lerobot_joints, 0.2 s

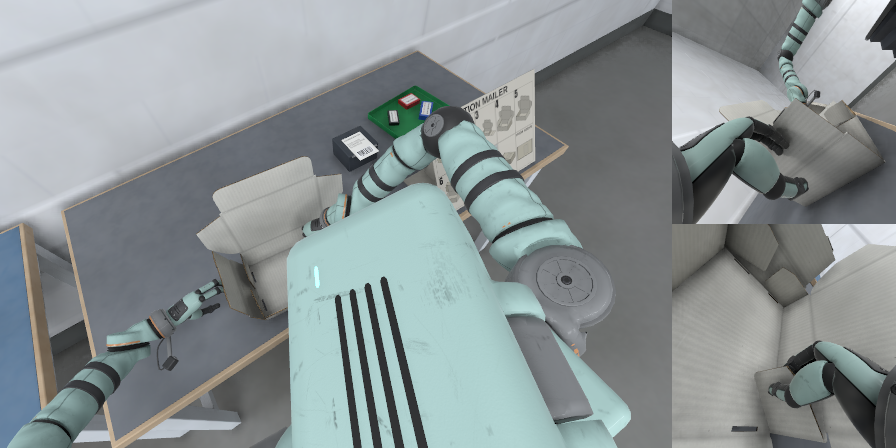R joints 95 37 -125 94 25 -21 83, 507 -79 43, 16 -13 -98, 53 85 -2, 0, tips 15 34 104, 18 45 105, 6 41 104. L joints 47 69 -77 85 -6 58 34, 448 213 105, 16 -67 -72, -18 70 -69, 44, tips 13 -11 104, 17 -68 105, 3 -68 105. Torso joints 281. Base. Camera 57 69 842, 49 -23 -84, -49 -87 -5
{"right_j1.pos": 95.0, "right_j2.pos": 37.0, "right_j3.pos": -125.0, "right_j4.pos": 93.6, "right_j5.pos": 25.3, "right_j6.pos": -20.9, "right_j7.pos": 82.8, "right_grip.pos": 0, "right_thumb_x.pos": 15.4, "right_thumb_y.pos": 33.7, "right_thumb_z.pos": 103.7, "right_index_x.pos": 18.2, "right_index_y.pos": 44.5, "right_index_z.pos": 104.8, "right_middle_x.pos": 6.3, "right_middle_y.pos": 40.5, "right_middle_z.pos": 104.1, "left_j1.pos": 47.4, "left_j2.pos": 68.9, "left_j3.pos": -77.4, "left_j4.pos": 85.1, "left_j5.pos": -6.1, "left_j6.pos": 58.4, "left_j7.pos": 34.0, "left_grip.pos": 55, "left_thumb_x.pos": 12.9, "left_thumb_y.pos": -11.2, "left_thumb_z.pos": 104.1, "left_index_x.pos": 17.3, "left_index_y.pos": -68.0, "left_index_z.pos": 105.1, "left_middle_x.pos": 3.1, "left_middle_y.pos": -68.1, "left_middle_z.pos": 105.3, "t1.pos": 280.6, "forward.pos": 0.0, "left.pos": 0.0, "turn_left.pos": 0.0}

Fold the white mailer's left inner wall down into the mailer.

{"right_j1.pos": 92.3, "right_j2.pos": 38.0, "right_j3.pos": -122.7, "right_j4.pos": 94.1, "right_j5.pos": 22.6, "right_j6.pos": -23.1, "right_j7.pos": 82.8, "right_grip.pos": 0, "right_thumb_x.pos": 11.7, "right_thumb_y.pos": 58.7, "right_thumb_z.pos": 90.7, "right_index_x.pos": 15.8, "right_index_y.pos": 27.0, "right_index_z.pos": 95.5, "right_middle_x.pos": 4.0, "right_middle_y.pos": 32.7, "right_middle_z.pos": 99.5, "left_j1.pos": 49.1, "left_j2.pos": 62.3, "left_j3.pos": -77.7, "left_j4.pos": 81.1, "left_j5.pos": -9.4, "left_j6.pos": 63.8, "left_j7.pos": 32.8, "left_grip.pos": 55, "left_thumb_x.pos": 13.0, "left_thumb_y.pos": -11.0, "left_thumb_z.pos": 104.1, "left_index_x.pos": 17.4, "left_index_y.pos": -68.2, "left_index_z.pos": 105.1, "left_middle_x.pos": 4.0, "left_middle_y.pos": -68.2, "left_middle_z.pos": 105.3, "t1.pos": 280.4, "forward.pos": 0.0, "left.pos": 0.1, "turn_left.pos": 0.0}
